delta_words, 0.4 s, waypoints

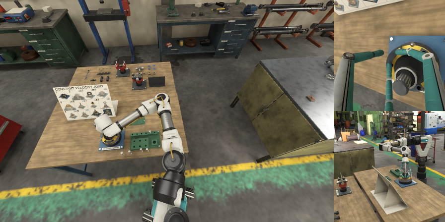R -495 892 408, -45 87 20, 79 49 -36, 35, tips 0 -23 200, 22 12 200, -21 12 200. Base. Head -76 56. Camera 988, 0 83 55, 100 0 0

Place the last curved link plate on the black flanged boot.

R right 1 down 5 ccw 1 tipright 1 close 15t500500499i478496494m521496494 B500500500
